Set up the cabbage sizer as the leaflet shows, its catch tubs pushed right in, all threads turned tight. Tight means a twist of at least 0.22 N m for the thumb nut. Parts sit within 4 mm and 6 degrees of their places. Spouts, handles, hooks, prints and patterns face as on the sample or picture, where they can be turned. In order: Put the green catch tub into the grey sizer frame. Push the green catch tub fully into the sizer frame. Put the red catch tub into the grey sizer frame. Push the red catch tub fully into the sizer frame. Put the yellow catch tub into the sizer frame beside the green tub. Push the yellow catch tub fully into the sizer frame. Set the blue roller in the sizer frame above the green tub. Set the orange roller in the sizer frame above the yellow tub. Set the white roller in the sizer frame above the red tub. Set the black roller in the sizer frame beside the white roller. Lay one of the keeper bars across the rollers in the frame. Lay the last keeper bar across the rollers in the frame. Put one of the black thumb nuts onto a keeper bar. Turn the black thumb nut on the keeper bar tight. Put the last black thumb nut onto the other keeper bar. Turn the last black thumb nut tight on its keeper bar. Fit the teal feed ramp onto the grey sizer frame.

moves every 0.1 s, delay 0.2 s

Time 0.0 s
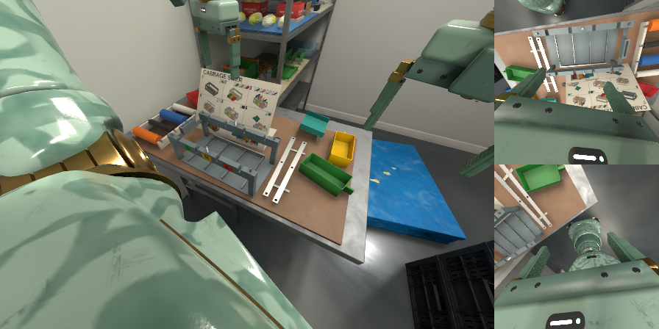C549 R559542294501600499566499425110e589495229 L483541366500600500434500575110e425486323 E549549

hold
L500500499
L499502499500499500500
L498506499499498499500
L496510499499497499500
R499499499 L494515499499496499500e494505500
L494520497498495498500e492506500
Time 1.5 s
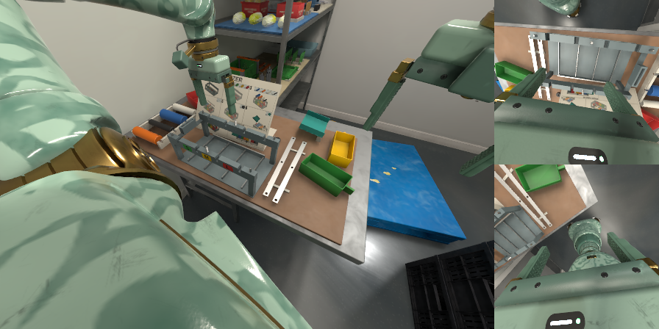C549 R559541294501600499566499425110e589495229 L479569359511599491420514559110e414498325 E549549

L520512531516500485500e490521504
L525509532518501483500
L530505530520503482500
L534500526521505480500
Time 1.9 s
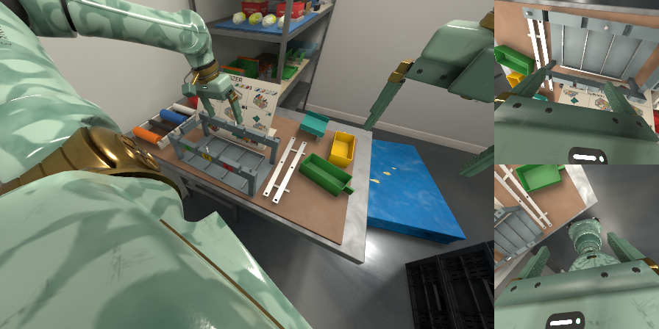C549 R559541294501600499566499425110e589495229 L486577369530595508422519560110e409508327 E549549

L539495522521508479500
L544488516521510477500
L547482508522513476500e500529509
L549474499523515476500
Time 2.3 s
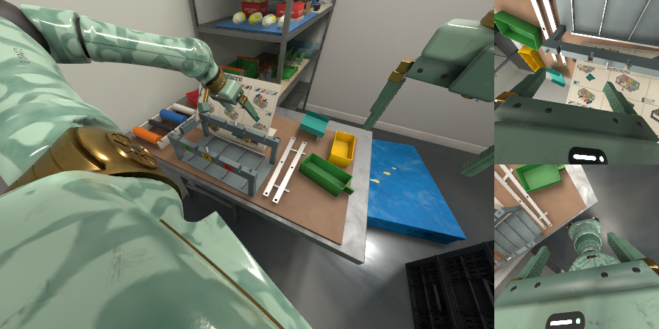C549 R559541294501600499566499425110e589495229 L502577379558576530435521573110e408519331 E549549

L549467491524518476500
L545461484528521477500
L538455480537523480500
L531451473543524483500
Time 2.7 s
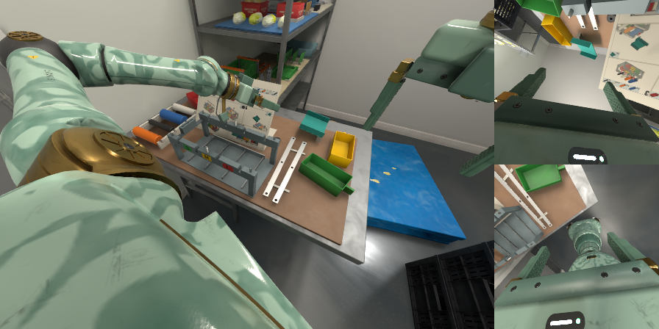C549 R559541294501600499566499425110e589495229 L523566378586540531461512591110e409530335 E549549

L526452464546524484500
L522458456547525484500
L517465448548525484500
L511474443547526485500
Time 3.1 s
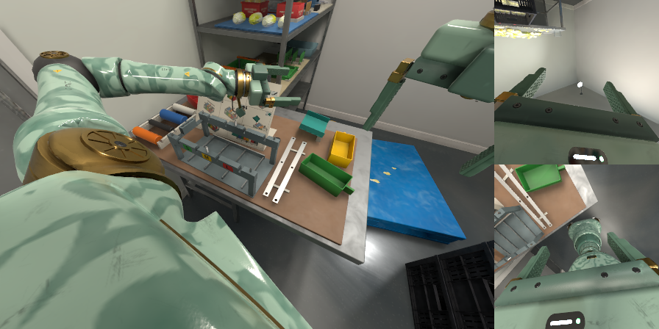C549 R559541294501600499566499425110e589495229 L536546364599502510492457590110e413537338 E549549

L505483439547526485500e514511510
L500494439546527486500e516506511
L495503441545527486500e516503510
L491514446544527488500e517502510
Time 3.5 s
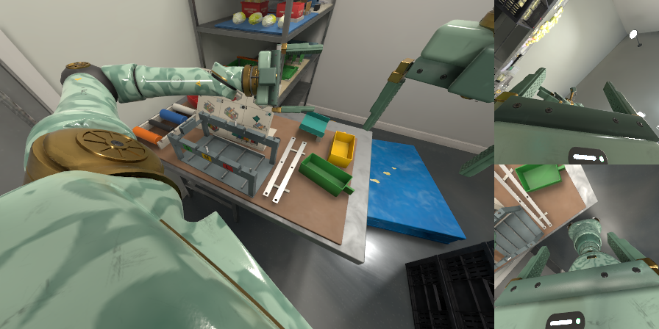C549 R559542294501600499566499425110e589496229 L540537339594489467503409541110e419541342 E549549

L487523453543527489500e516501509
L485529461542527491500e517500509
L484533471540527493500e517498509
L483536481538526494500e517496508
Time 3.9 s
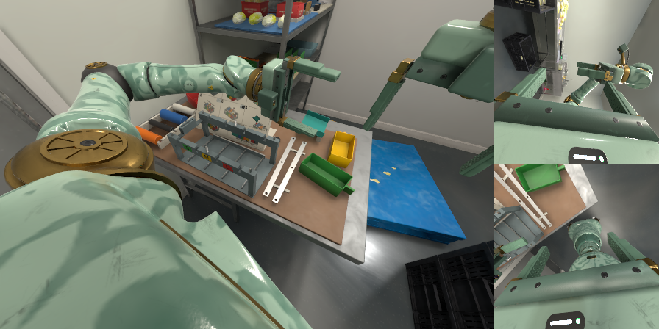C549 R559541294501600499566499425110e589495229 L536546315569513429488405471110e425542346 E549549

L483536492536525496500e518495508
L483536500535524498500e516494507
L484533508534522499500e517493506
L486529514532521501500e516491506
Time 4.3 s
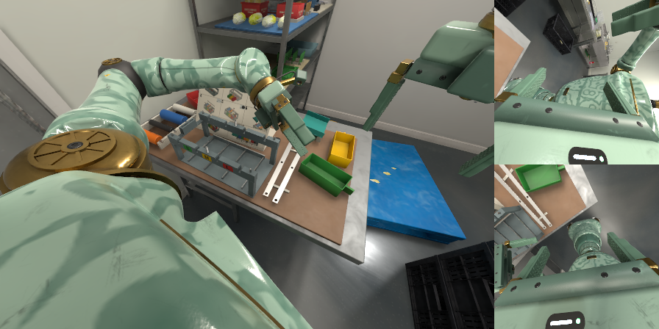C549 R559541294501600499566499425110e589495229 L529560310546546424467429437110e432539349 E549549

L487525519530519502500e516492505
L489520523527516503500e513489503
L490515525525514504500e512489503
L492511526524513504500
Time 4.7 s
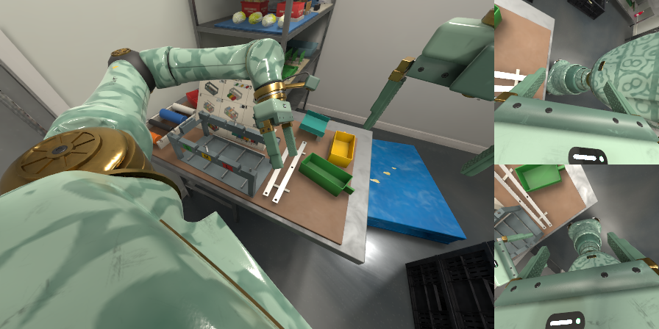C549 R559541294501600499566499425110e589495229 L523572316524578443446462425110e438536351 E549549

L494508527522511505500
L495503526520509505500
L495500523518507504500
L496498521516506503500
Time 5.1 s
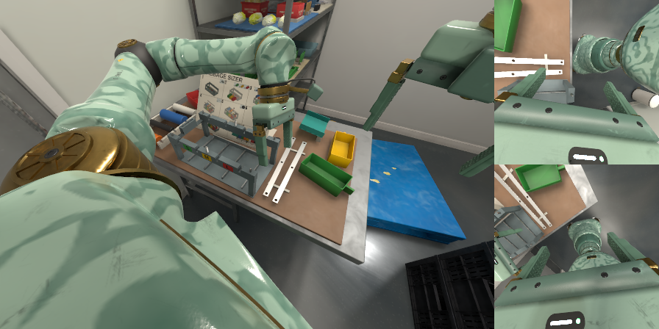C549 R559542294501600499566499425110e589495229 L520577328510595469435483426110e443532352 E549549

L497498519513505503500
L498497516511504503500
L498497513509503503500
L498496509507502502500e503499500
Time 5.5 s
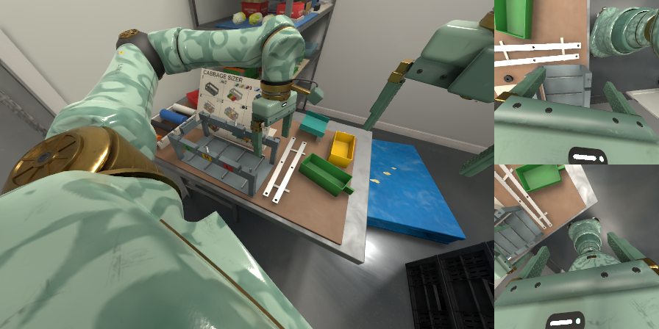C549 R559542294501600499566499425110e589495229 L519576337504599490429496430110e445528352 E549549

L498497506505501502500
L499499504503501501500
hold
L500499500501500500500
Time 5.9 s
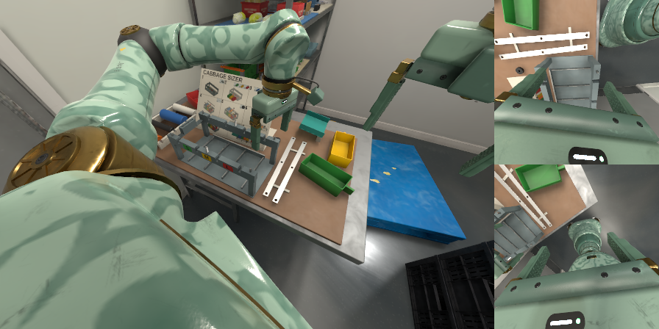C549 R559542294501600499566499425110e589495229 L518575341501600499427500431110e446528352 E549549

hold
hold
hold
hold
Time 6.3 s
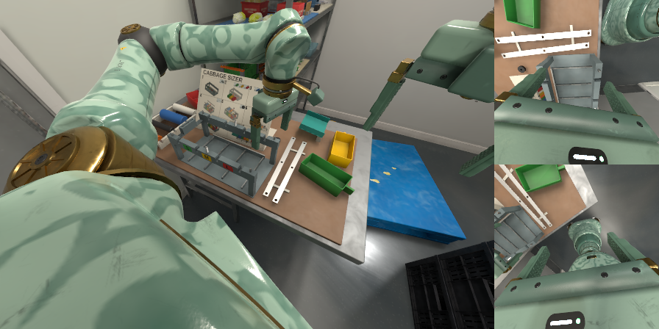C549 R559542294501600499566499425110e589495229 L518575341500600500427501432110e446527352 E549549

hold
R500502500
R500504500e500503500 Le500503500
R500506500e500505500
R500508500e501507500 Le501506501
R500510500e502508500 L500498500e501506501
R500513499e503511501 Le501508501
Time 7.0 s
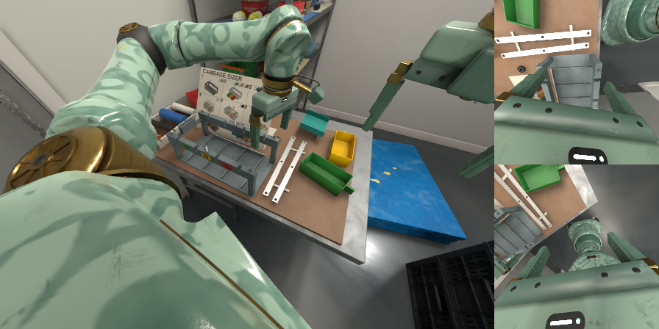C549 R559542294501600499566499425110e589495228 L517572340500600500427501432110e446527352 E549549

R500514499e504513501 Le502509502
R500516500e504515502 Le502511502
R500517500e504517502 L500498500e503511502
R500519499e505519503 Le503512502
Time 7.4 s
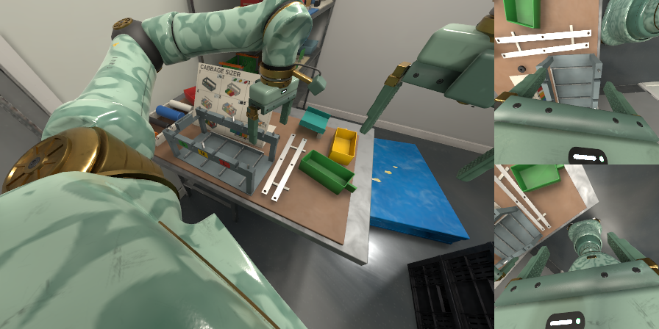C549 R557542292501600499566499425110e589495227 L516567339501600501427501432110e445525351 E549549

R500520499e505520503 Le504513503
R500520500e506520503 Le504513503
R499521500e506520504 Le504512503
R499522500e506520504 Le504511502
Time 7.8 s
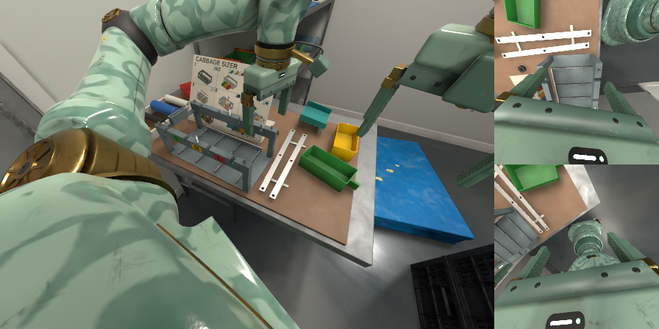C549 R554542290501600499566499425110e588495226 L513557336501600500427501432110e443522350 E549549

R500522499e507521504 L500500499e505512503
R500522499e507521504 Le505512503
R500521499e507520504 Le505511502
R499520499e507520504 Le505511502
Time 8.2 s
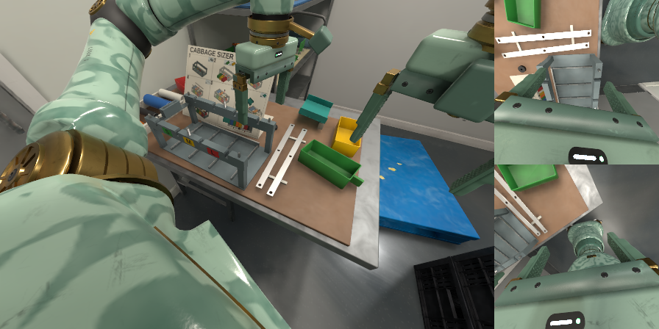C549 R551542287501600499566499425110e588495225 L509548333501600500427501432110e442518348 E549549

R500519500e506519504 Le505511502
R500519500e506519504 L500500500e505511502
R499518499e506519504 Le505511502
R499515499e505518504 Le506510502
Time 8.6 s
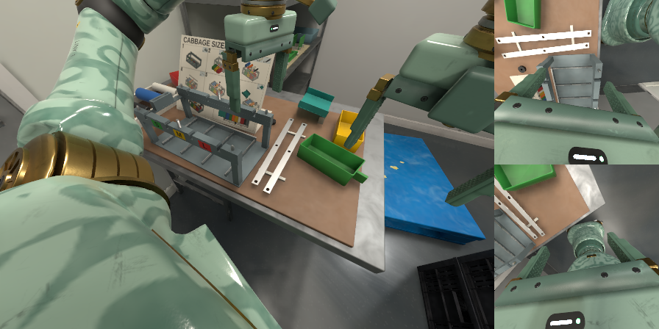C549 R548542284501600499566499425110e587494224 L506539330501600501427501432110e441513346 E549549

R499513499e505516504 Le505509501
R499511499e504513503 L500500500e504507501
R499510499e503510502 Le503505500
R499508499e502508503 L500501499
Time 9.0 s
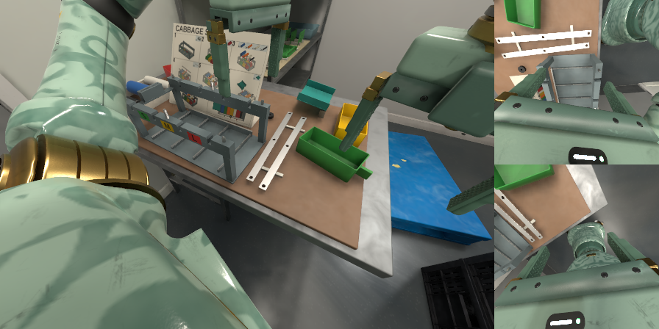C549 R544540281501600500566499425110e586492222 L502531327501600501427501432110e439509344 E549549

R500506499 L500501499
R499503499e501503501 Le501502500
hold
hold
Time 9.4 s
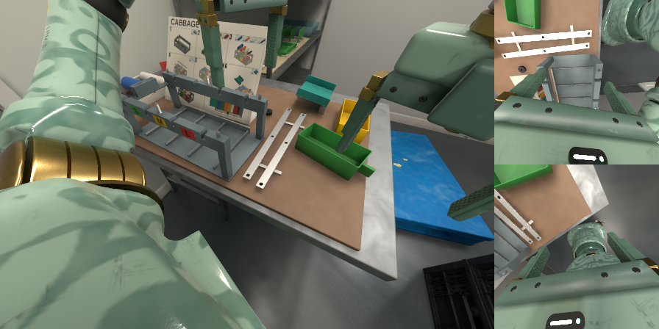C549 R543540280501600499566499425110e585491221 L501527326501600501427501432110e439506342 E549549

hold
hold
E497497
E479479
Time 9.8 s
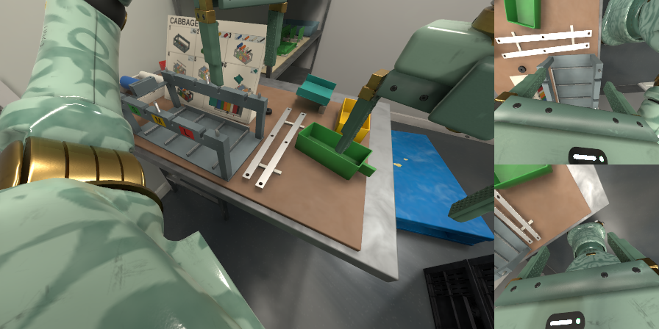C549 R542539279501600499566499425110e585491221 L501527326500600501427501432110e439506342 E549549

E451450
E424423
R500500499 E415413
E428426
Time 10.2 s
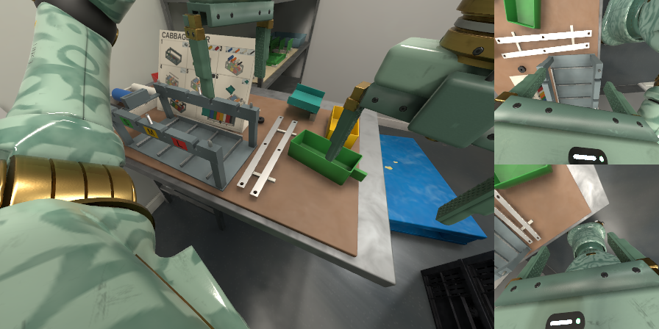C543 R536542282501600499574499433110e586493230 L490529324500600501435501424110e426508333 E542543

hold
hold
hold
hold
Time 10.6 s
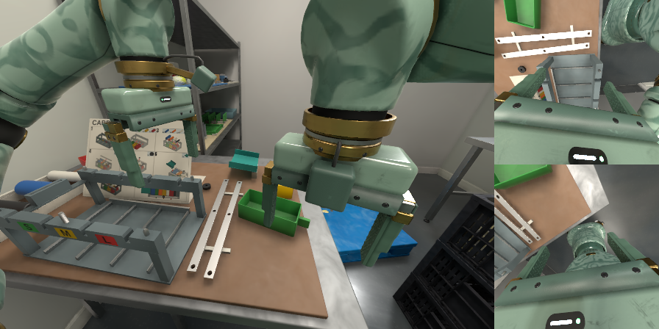C526 R520548288501600500590499457110e582499251 L464536315500600501460501409110e400515305 E526526

hold
hold
hold
R508499497500501500500 L507503501500500500460
R517499494500503500500 L515508504500500500460
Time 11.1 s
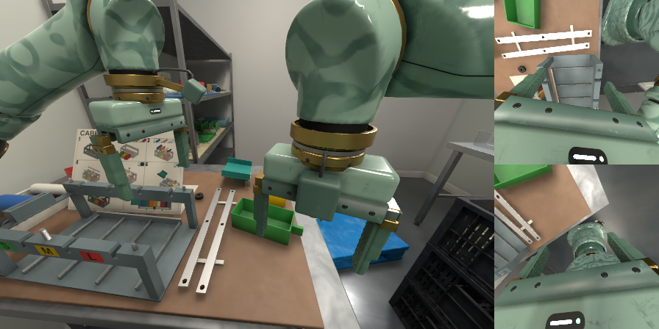C525 R519549288501600500591499458110e582500252 L463536314500600501461501408110e399515304 E525525

R530498490500505500500 L526514507500500500460
R539498486500507500500 L534518509500500500468
R545497484500508500500 L540521510
R548497483500508500500 L543522510
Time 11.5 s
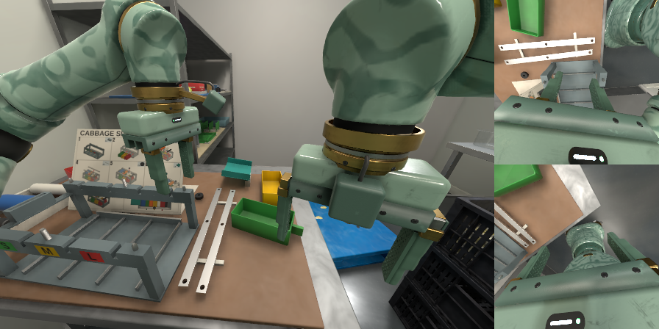C525 R531548284501600500588499452110e592500246 L473541317500600500461500408038e407516310 E525525

R550496483500508499500 L544523511
R551496482499509499500 L544524511
R550497482499509500500 L545524512
R550497483500508500500 L545524512
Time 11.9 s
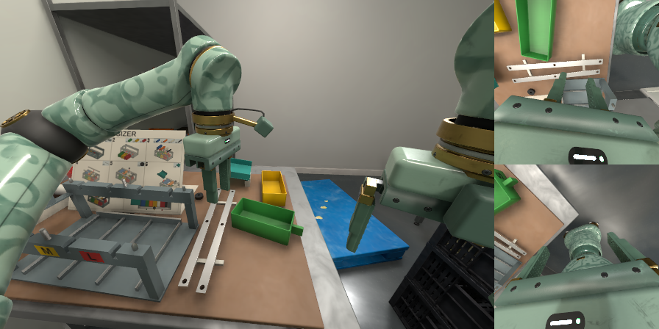C525 R552547277501600500581499441110e607502231 L492551322500600500461500408038e423520318 E525525

R550496483500508499500 L545523512
R550496482499509499500 L544523512
R550496483499509499500 L544524512
R550496483500509499500 L544524512
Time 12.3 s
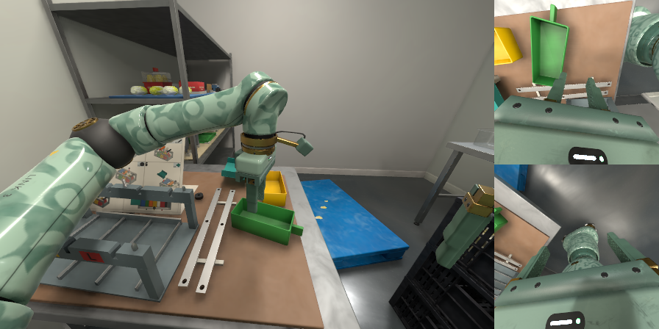C525 R574545270500600499573499431110e618506215 L511562327500600500461500408038e441524322 E525525

R550496483500509500500 L541522511
R548497484500508500500 L537519510
R542497486500507499500 L528514508
R535497488500506499500 L519509505
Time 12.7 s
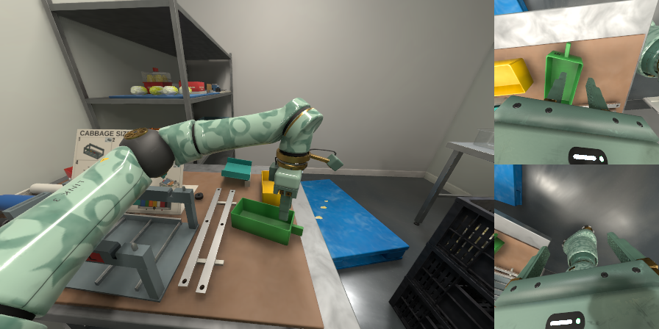C525 R597544263500600499562500422110e623511200 L530572332500600500461500408038e458529322 E525525

R524497491500504499500 L510505503
R515498495500502499500 L506503502500500499500
hold
R502499499
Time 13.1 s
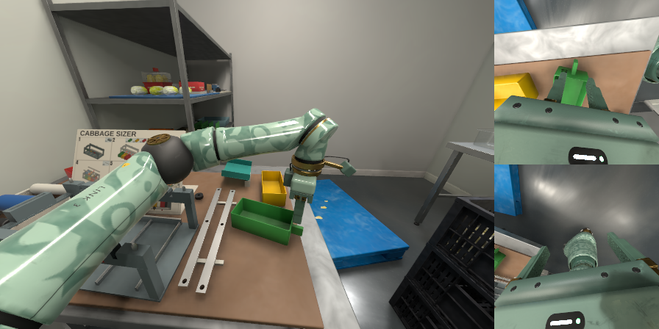C525 R606544260500600500558500419110e624513193 L535575334500600500461500408038e464530321 E525525

R500499499
hold
hold
hold
R499500499500501500500
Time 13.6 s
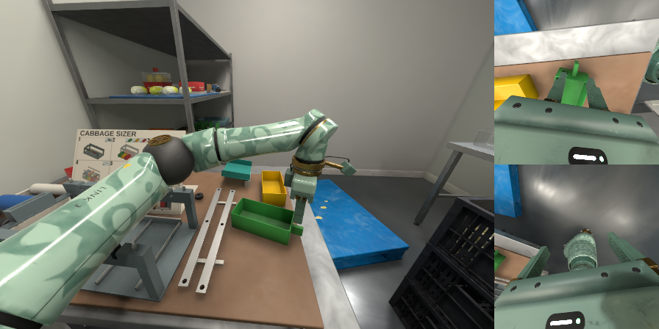C525 R607543259501600499558499419110e624513193 L535575334501600500461500408038e464531321 E525525

hold
R500499500
R500499500
hold
hold
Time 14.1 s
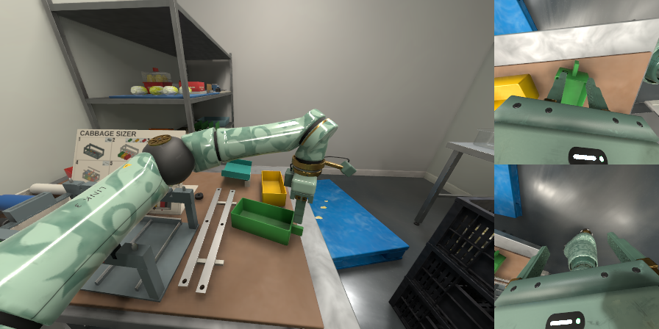C525 R607543259500600499557499418110e624513193 L535575334501600500461500408038e464531321 E525525

L502505499501501500500
L503513500
L503521500501501500500
L501525500e499520503
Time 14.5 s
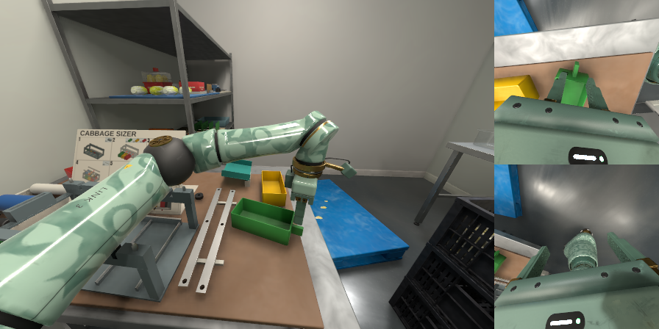C525 R607543259501600499557499418110e624513193 L536579334500600501460501408038e464532321 E525525

L500523499
L500519499
L500512500
L499506500
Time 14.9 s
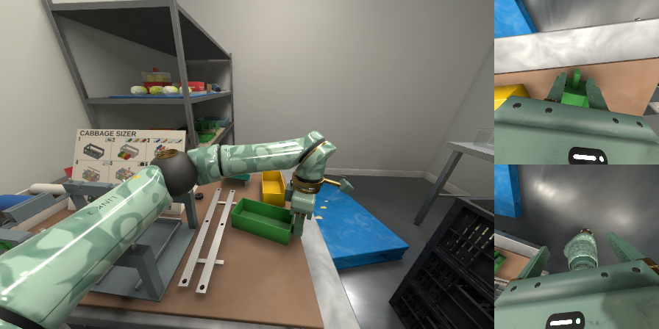C525 R607543259501600499557499418110e624513193 L536587334500600501460501408038e464539322 E525525

L499502500
hold
hold
L500499499500500499462
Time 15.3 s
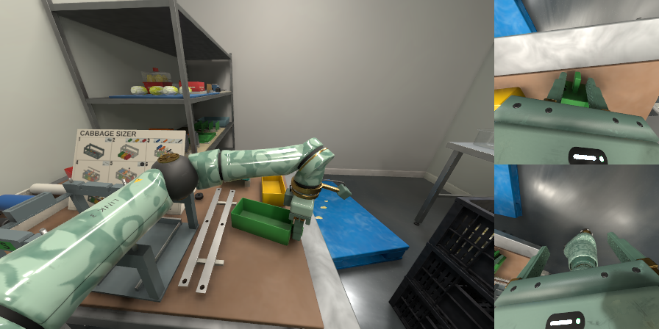C525 R607543259501600499557499418110e624513193 L536589334501600501460501408038e464540323 E525525

hold
hold
hold
hold
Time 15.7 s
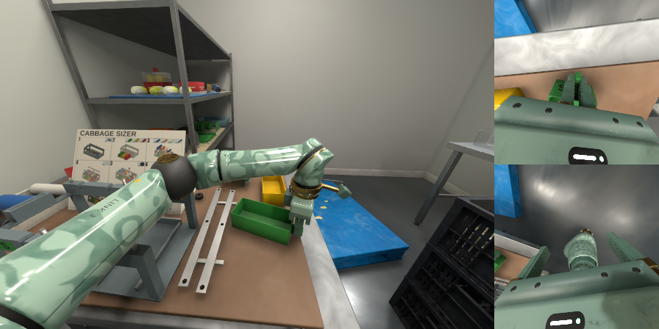C525 R607544259501600499557499418110e624513193 L536589334501600501460502408009e463541323 E525525

hold
L500493500
L499486500
L499481499
L498479498501500501500
L496478497
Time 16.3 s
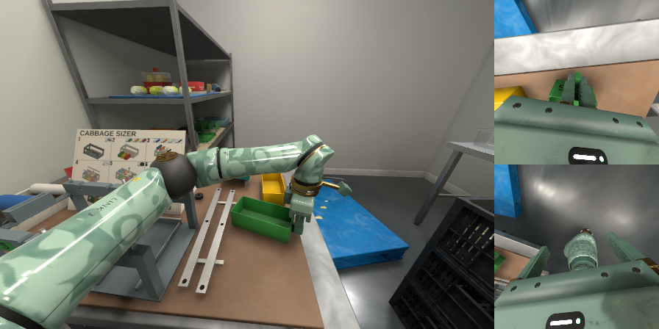C525 R607543259501600499557499418110e624513193 L536585334502600501460502408009e463538322 E525525

L492477495
L485472492
L478466488
L473462484
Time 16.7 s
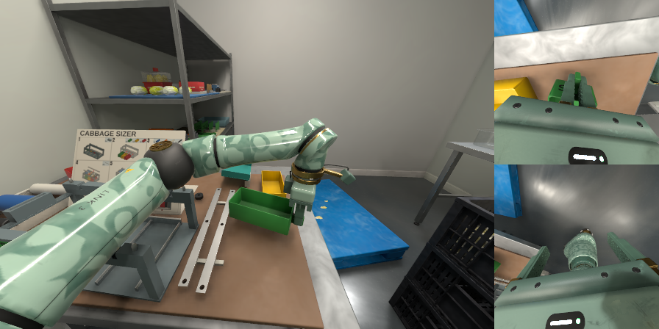C525 R607544259500600499557499418110e624513193 L533576332501600502460502408009e460531322 E525525

L470460483
L469459483
L470459483
L472460483e478479493
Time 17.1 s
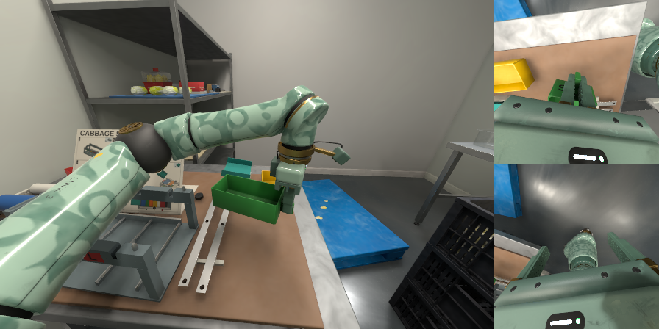C525 R607544259500600499557499418110e624513193 L522560326501600502460502408009e449521321 E525525

Re501502502 L474464485
L480472488
L486481492
L493490496
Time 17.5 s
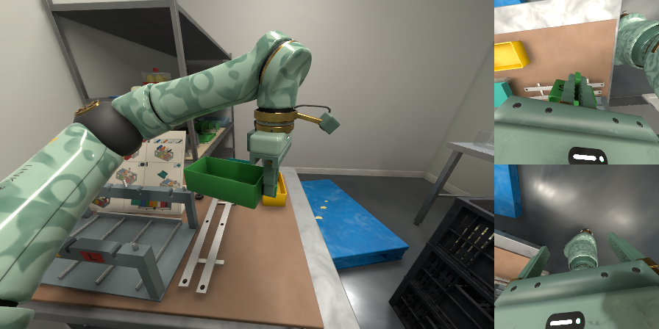C525 R607544260500600499557499418110e624514194 L511544320502600502460502408009e441513318 E525525

L497496498
hold
hold
B498502502
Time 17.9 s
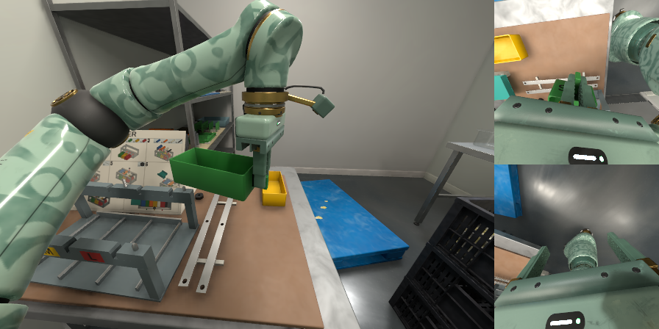C525 R607544260500600499557499418110e624514194 L508541318501600501460502409009e439511317 E525525

B493506507
B484513514
B476519522
B469525528
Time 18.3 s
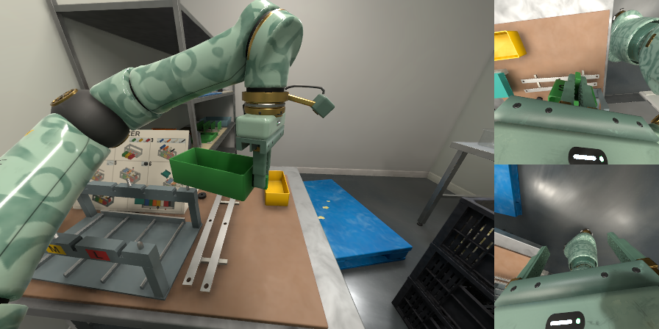C525 R607544259500600499558499418110e623514193 L508541318500600501460501408009e438511317 E525525

B463530534
B457533538
B454536541
B452537543
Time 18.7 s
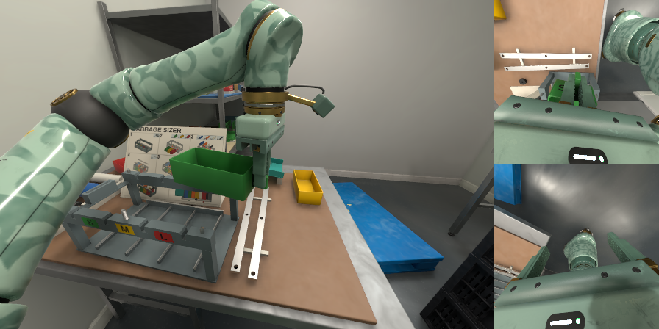C525 R607544259500600499557499418110e624514193 L508541318501600501460502408009e439511317 E525525

B452537543
B454536542
B458534539
B462530535
